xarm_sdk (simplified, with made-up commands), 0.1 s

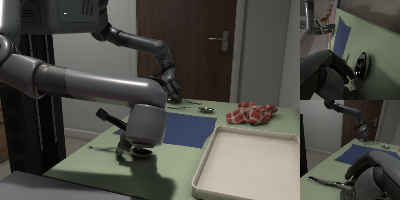R 395 -222 20, -56 21 -80, -1 97 26, 22, tips 18 28 123, 25 67 124, 6 67 124, -13 40 67. L 383 322 19, 61 -5 -79, 1 100 -6, 23, tips 17 -27 124, 25 -66 124, 6 -66 124, -13 -40 66. Base. Camera 715 -835 333, -36 90 -26, 93 37 0
right.set_servo_cartesian([395.1, -222.2, 20.4, 162.2, -32.4, -169.5])
right.set_gripper_position(197)
right.move_thumb(18.1, 27.8, 123.3)
right.move_index(25.3, 66.6, 124.4)
right.move_middle(5.6, 66.6, 124.3)
right.move_ring(-13.1, 40.3, 66.6)
left.set_servo_cartesian([382.9, 321.9, 19.0, -175.7, 37.6, -177.9])
left.set_gripper_position(205)
left.move_thumb(16.7, -26.6, 123.6)
left.move_index(25.3, -66.0, 124.1)
left.move_middle(5.6, -66.5, 124.3)
left.move_ring(-13.1, -40.5, 66.5)
base.move(0.0, 0.0, 0.0)

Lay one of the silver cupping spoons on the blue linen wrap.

right.set_servo_cartesian([394.2, -221.2, 18.0, 162.2, -32.4, -169.5])
right.set_gripper_position(208)
right.move_thumb(17.0, 26.9, 123.2)
right.move_index(25.4, 65.7, 124.4)
right.move_middle(5.6, 65.7, 124.3)
right.move_ring(-13.1, 40.2, 65.8)
left.set_servo_cartesian([382.4, 322.4, 16.2, -175.9, 37.3, -178.0])
left.set_gripper_position(209)
left.move_thumb(16.7, -28.1, 123.6)
left.move_index(25.4, -66.8, 124.4)
left.move_middle(5.6, -65.6, 124.3)
left.move_ring(-13.2, -39.7, 66.3)
base.move(-0.1, 0.0, 0.0)
